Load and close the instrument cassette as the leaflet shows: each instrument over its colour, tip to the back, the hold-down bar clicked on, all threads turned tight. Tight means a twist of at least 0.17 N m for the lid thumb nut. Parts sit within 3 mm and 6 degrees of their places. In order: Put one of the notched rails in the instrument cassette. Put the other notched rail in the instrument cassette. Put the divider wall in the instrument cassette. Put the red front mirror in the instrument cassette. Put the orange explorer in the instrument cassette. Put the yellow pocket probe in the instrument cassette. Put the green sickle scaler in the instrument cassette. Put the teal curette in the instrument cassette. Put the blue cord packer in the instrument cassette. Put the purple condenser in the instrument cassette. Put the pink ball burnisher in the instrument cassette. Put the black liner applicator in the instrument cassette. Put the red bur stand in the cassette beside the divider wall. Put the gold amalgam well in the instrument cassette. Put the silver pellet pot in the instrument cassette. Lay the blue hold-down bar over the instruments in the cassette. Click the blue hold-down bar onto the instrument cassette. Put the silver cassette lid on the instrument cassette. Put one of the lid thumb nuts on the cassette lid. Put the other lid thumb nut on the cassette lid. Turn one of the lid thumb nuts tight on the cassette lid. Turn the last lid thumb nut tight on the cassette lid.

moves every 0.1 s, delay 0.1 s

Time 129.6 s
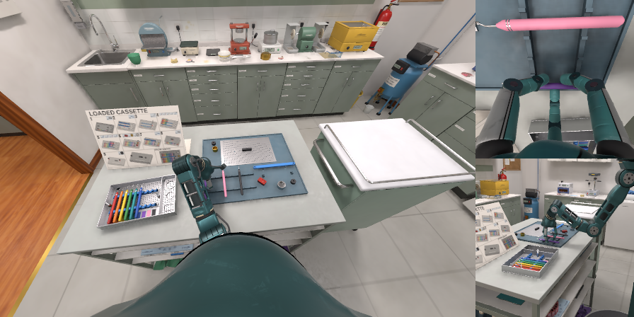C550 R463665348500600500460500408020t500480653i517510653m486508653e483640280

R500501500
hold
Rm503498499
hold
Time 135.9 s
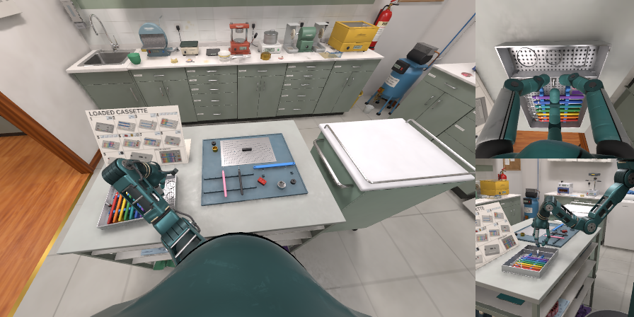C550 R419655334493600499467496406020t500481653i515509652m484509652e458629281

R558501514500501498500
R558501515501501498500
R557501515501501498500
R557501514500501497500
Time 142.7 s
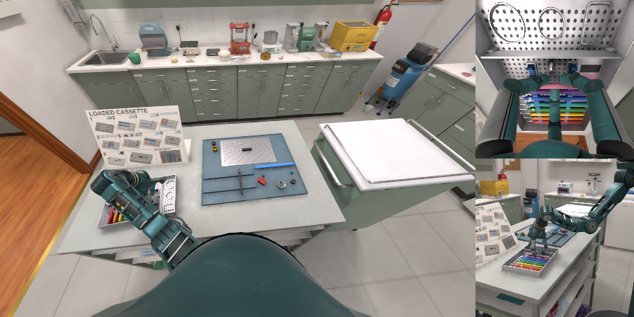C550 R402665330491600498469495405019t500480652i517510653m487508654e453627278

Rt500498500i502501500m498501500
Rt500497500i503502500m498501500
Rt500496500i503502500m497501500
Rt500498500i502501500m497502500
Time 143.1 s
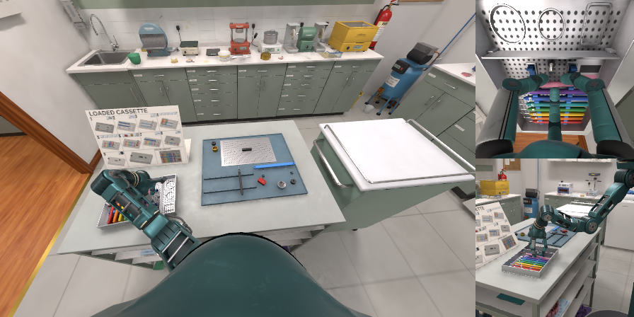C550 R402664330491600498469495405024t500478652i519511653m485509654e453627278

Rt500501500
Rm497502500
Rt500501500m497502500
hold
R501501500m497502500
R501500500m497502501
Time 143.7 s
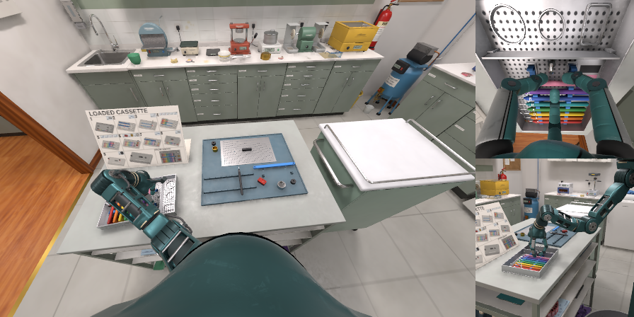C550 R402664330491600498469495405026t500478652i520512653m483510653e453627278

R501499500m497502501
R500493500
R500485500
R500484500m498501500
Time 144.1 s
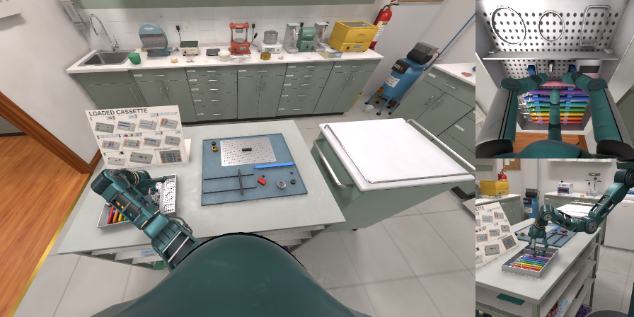C550 R402663330491600498469495405029t500478652i520512653m480511654e453627278

R501492500i499500500m499500499
R501498500m500500499
Rm501499499
hold
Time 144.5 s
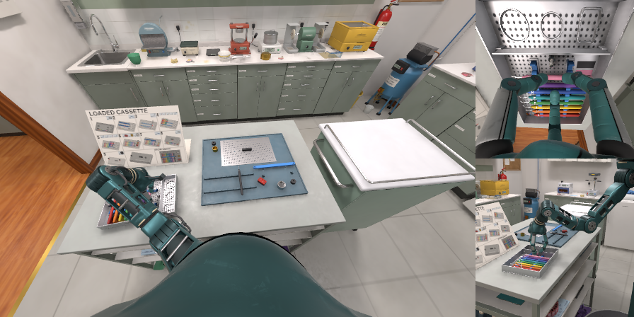C550 R402659330491600498469495405029t500478652i519511653m480512653e452626279

R500497500t500501500i498499499m503498499
R500491500t500505498i493496497m507496497
R506489501t500501499i498499499m502499499
R516492503500500499500t500504499i495497498m505497498
R531496507500501499500t500500501i502501501m499501501
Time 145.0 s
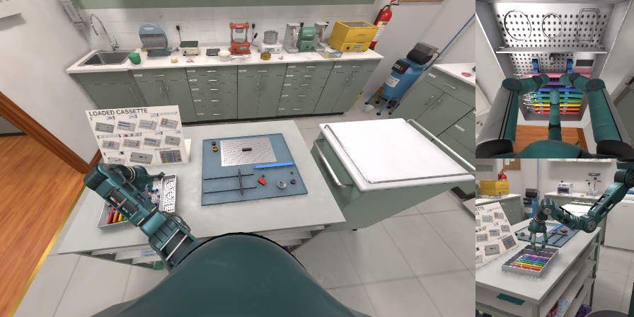C550 R403656330491600498469495405020t500481651i515509651m484509651e452625280

R547499511500501499500t500501500i499499500m501499500
R557500513500502498500t500499501i502501502m498501502
R559500514500502498500
R558501514500502498500
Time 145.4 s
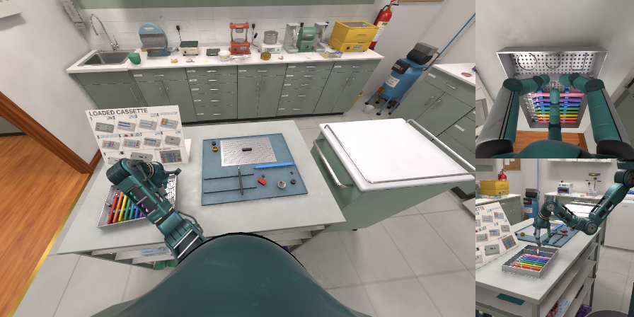C550 R422655334492600499467496406020t500481652i515509652m485509652e462631280

R558501513500502498500
R558501513500502498500
R558501513500502498500
R559501514501502498500
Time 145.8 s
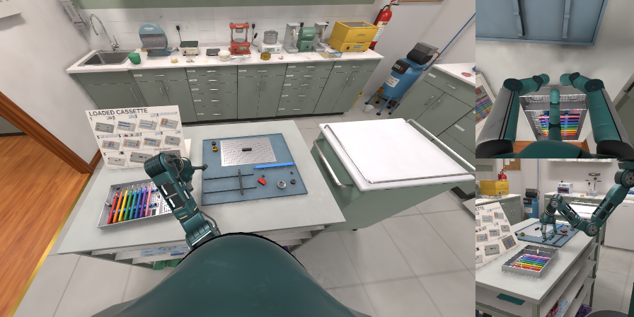C550 R448655340494600499464497407022t500481652i517510653m483510653e475637281

R559501514501502498500
R558501513500502498500
R557500513500502498500
R558500513500501498500
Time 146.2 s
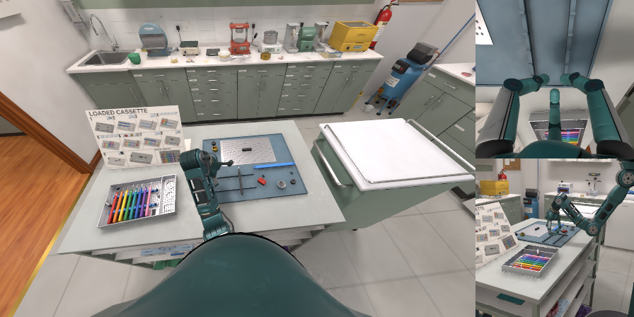C550 R476656347497600500461498408022t500481652i517510653m483510653e489640283

R559501513500502498500
R552501512501502498500
R541500510501501498500
R527500506
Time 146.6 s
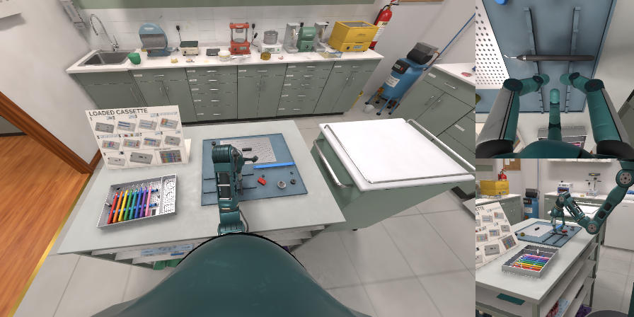C550 R498656351499600500459499409022t500481652i517510653m483510653e497640284

R511500502500501499500
hold
R499500500
hold
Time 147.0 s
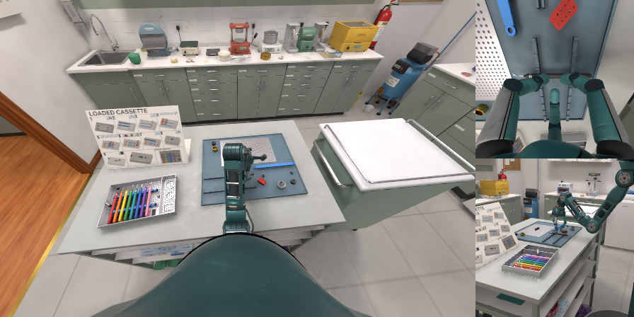C550 R505656353500600500458500409022t500481652i517510653m483510653e499639285

R500505500
R500513500
R500517500
R500516500
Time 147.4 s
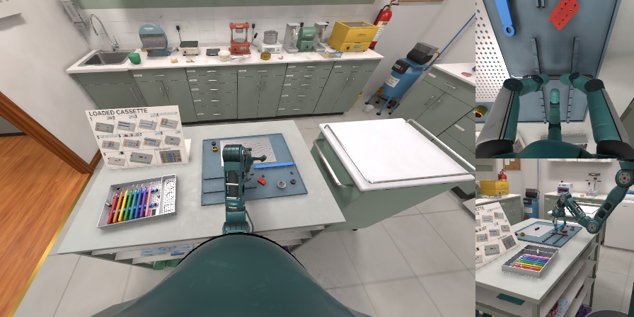C550 R505659353500600500458500409022t500481652i517510653m483510653e499640284

R500513500
R499511500
R499508500
hold
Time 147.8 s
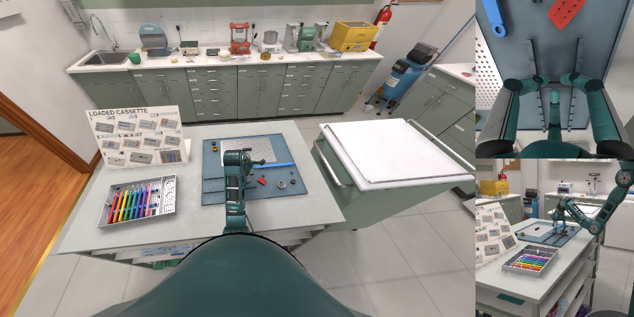C550 R505665353500600500458500409022t500481652i517510653m483510653e499642280

hold
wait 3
Rm503498500
hold
hold
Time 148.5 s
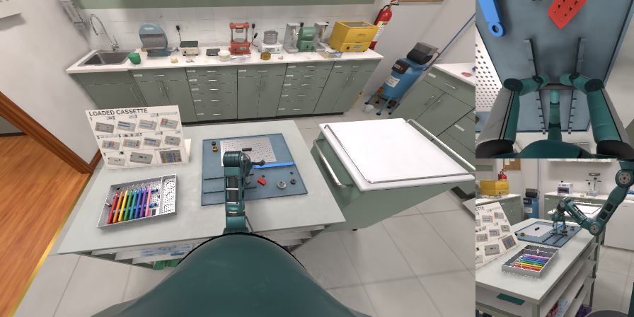C550 R505666353500600500458500409021t500481652i517510653m484509653e499642280

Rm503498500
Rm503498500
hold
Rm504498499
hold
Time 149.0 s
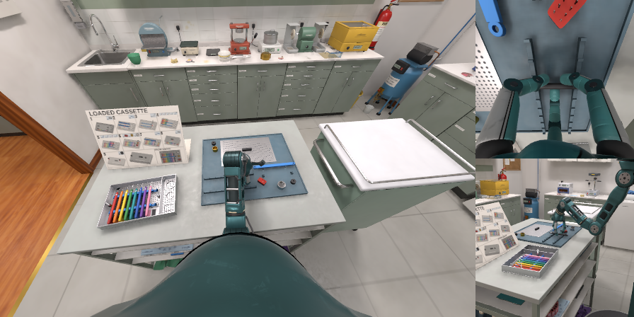C550 R505666353500600500458500409020t500480652i517510653m486508654e499642280

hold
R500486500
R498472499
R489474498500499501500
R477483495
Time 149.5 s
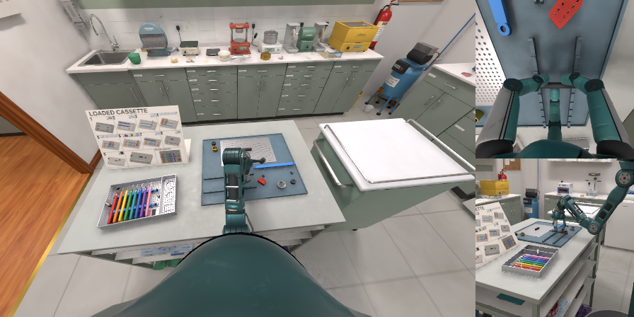C550 R505660353500600500458500409020t500480653i517510653m487508654e499640283

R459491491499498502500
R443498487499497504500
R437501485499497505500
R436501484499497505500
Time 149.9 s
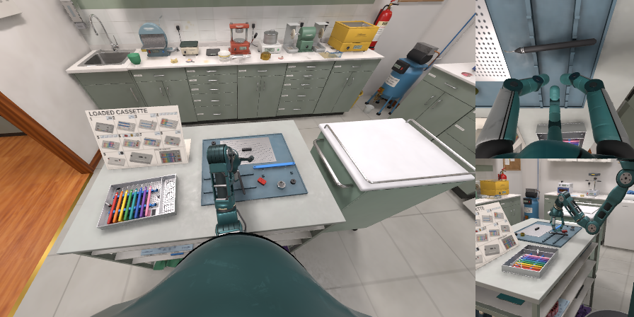C550 R488655349496600500461498408017t500480653i517510653m490506653e493640284

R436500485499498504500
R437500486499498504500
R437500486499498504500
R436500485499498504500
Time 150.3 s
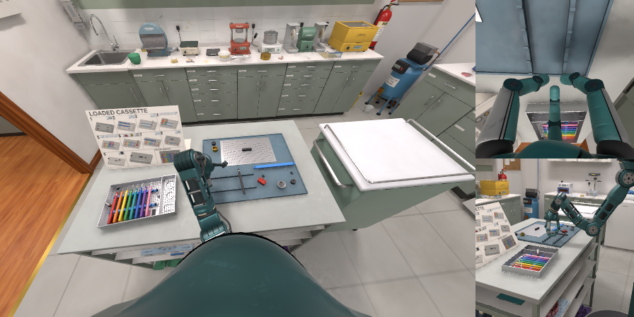C550 R459655343491600499464495407017t500480653i517510653m490506653e482639282

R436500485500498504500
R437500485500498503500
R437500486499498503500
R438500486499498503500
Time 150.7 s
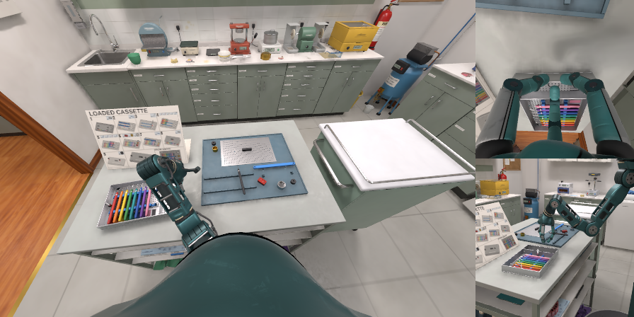C550 R431655336486599498467493406017t500480653i517510653m490506653e469635281

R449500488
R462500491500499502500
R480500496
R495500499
